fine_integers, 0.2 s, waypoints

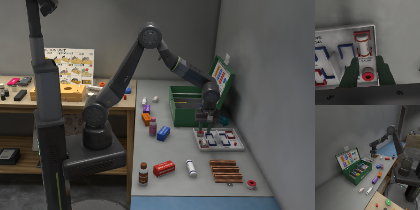R 536 -217 895, 8 18 -98, -92 40 0, 29. Base. Camera -279 -1318 1642, 41 81 -42, 90 -43 4
53600,-21651,89507,-16302,24752,1616,2940,0,0,0

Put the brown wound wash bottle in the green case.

49043,-23495,91007,-15438,25563,1358,3345,0,0,0
